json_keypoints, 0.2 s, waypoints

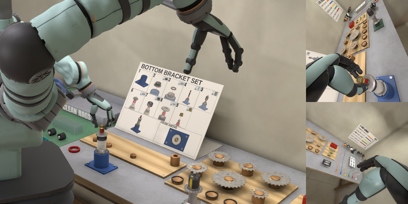R 331 -430 587, 0 0 -100, 100 0 0, 81, tips 13 -10 103, 18 89 104, 3 90 105. L 364 307 163, -2 0 -100, -87 49 2, 21, tips 13 -23 104, 20 -57 105, 5 -56 105. Base. Camera -165 -1240 858, 40 85 -35, 91 -41 5
{"right": {"points": [331.0, -430.4, 707.5, 280.6, -430.3, 587.5, 381.2, -430.2, 587.4], "thumb": [12.6, -10.3, 103.3], "index": [17.8, 89.0, 104.3], "middle": [3.4, 89.6, 105.3]}, "left": {"points": [365.9, 306.7, 283.0, 346.2, 317.3, 163.3, 382.0, 297.0, 162.7], "thumb": [13.0, -22.7, 104.1], "index": [19.9, -56.6, 105.0], "middle": [5.5, -56.2, 104.8]}, "base": [0.0, 0.0, 0.000]}

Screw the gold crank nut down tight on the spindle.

{"right": {"points": [330.5, -430.2, 707.7, 280.2, -430.0, 587.7, 380.8, -429.9, 587.7]}, "left": {"points": [366.2, 307.7, 283.9, 345.1, 310.6, 164.0, 386.0, 305.2, 163.8], "thumb": [12.8, -22.1, 104.2], "index": [20.4, -56.8, 105.0], "middle": [5.5, -56.4, 104.7]}}
